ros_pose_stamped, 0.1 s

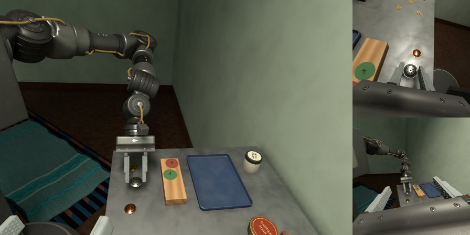R 514 -19 1096, -31 95 -7, 90 31 31, 110. L 410 266 842, 40 -54 -74, -81 -59 0, 37. Camera 674 -83 1339, -35 77 -54, 88 47 10
right_pose: {position: {x: 0.5144, y: -0.0194, z: 1.0956}, orientation: {x: -0.332, y: -0.652, z: -0.484, w: 0.481}}
right_gripper: {position: 0.1100}
left_pose: {position: {x: 0.4097, y: 0.2660, z: 0.8420}, orientation: {x: 0.832, y: -0.421, z: 0.323, w: 0.164}}
left_gripper: {position: 0.0366}

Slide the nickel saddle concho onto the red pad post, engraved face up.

right_pose: {position: {x: 0.5139, y: -0.0194, z: 1.0958}, orientation: {x: -0.332, y: -0.652, z: -0.484, w: 0.480}}
left_pose: {position: {x: 0.4171, y: 0.3015, z: 0.8687}, orientation: {x: 0.843, y: -0.397, z: 0.328, w: 0.155}}
left_gripper: {position: 0.0273}
